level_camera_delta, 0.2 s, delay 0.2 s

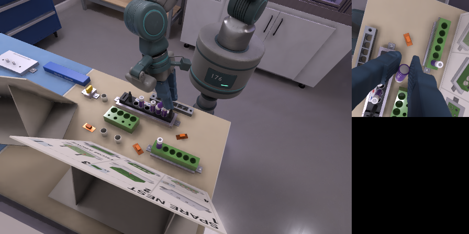R 42 443 388, 32 94 -13, -36 0 -93, 17. Base. Camera 605, 11 79 61, 99 -14 0

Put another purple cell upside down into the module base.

R461499543488499468494 B500500500
